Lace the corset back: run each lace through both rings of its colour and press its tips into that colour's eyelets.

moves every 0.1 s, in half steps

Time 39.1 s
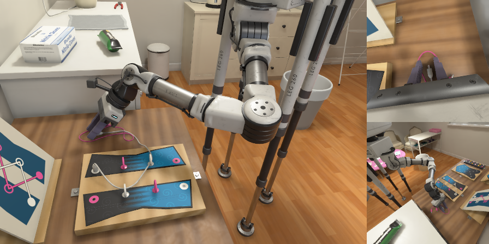C536 R436625402439576478467500594030e551583373

R516500495
R523500500
R524500505
R520500510
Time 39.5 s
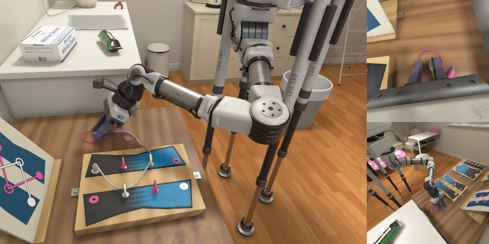C536 R441625403439576479467500594030e555583373

R514500512
R508502511
hold
hold
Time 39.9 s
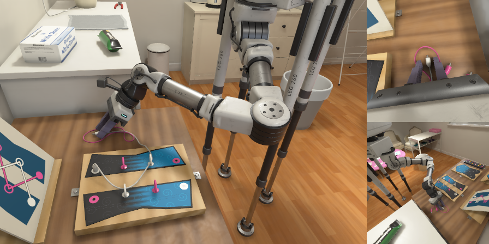C536 R442625405439576479467500594030e556584373

hold
R500500500500500500470
hold
hold
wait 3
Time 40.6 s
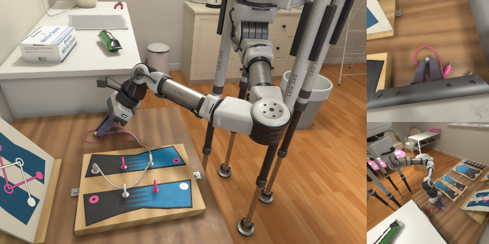C536 R442625405439576479467500594011e556584373

hold
hold
R504494499500500497500
R512486496498502494500
R527478489495508486500
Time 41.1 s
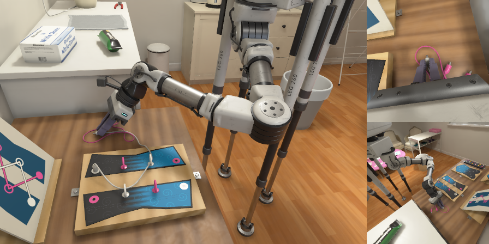C536 R443624404441577478467501594010e556582372

R547470482490516477500
R568466474487522467500
R586466465486528458500
R599470458485530454500
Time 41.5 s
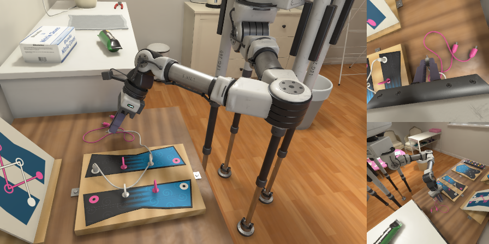C536 R457617399456587479484515598010e562566369

R605476453483532450500
R607482449481534449500
R605484443483534448500
R600488439482534446500
